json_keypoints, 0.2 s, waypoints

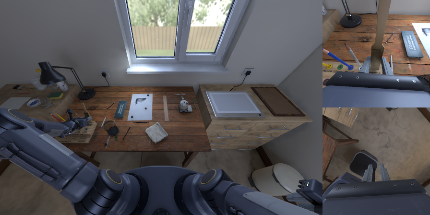R 36 -471 282, 0 0 -100, -76 -65 0, 22. L 509 558 108, 78 5 -62, 0 -100 -7, 31. Base. Head 0 50. Camera 48 1 779, 64 0 -77, 0 -100 0
{"right": {"points": [35.5, -471.1, 402.0, 51.8, -457.8, 282.0, 19.9, -484.9, 282.0]}, "left": {"points": [414.7, 552.8, 183.0, 508.6, 533.1, 106.6, 508.5, 583.8, 110.3]}, "base": [0.0, 0.0, 0.000], "head": [0.000, 0.871]}

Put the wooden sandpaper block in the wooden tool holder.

{"right": {"points": [35.4, -471.2, 401.6, 51.7, -457.9, 281.7, 19.9, -485.0, 281.6]}, "left": {"points": [399.8, 564.3, 169.7, 500.5, 554.2, 104.4, 500.6, 574.7, 104.5]}, "base": [-0.8, -0.2, 0.000]}
